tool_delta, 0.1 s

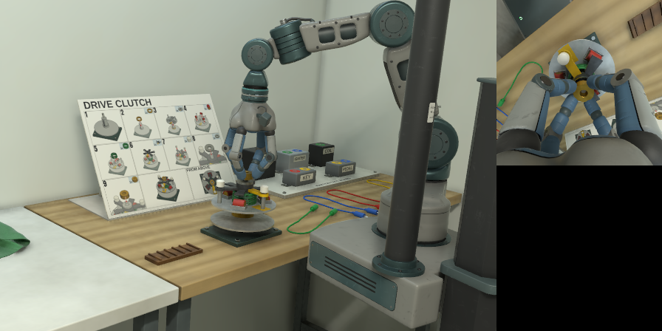R 25 345 1412, -1 100 0, -86 -1 51, 25, tips 0 -19 156, 29 0 157, 0 25 157, -16 0 157. Base. Camera 1315, 2 23 97, 100 -7 0

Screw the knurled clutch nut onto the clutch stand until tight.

R502496500501500550485t500513494i475502488m500477488r516502491 B500500500
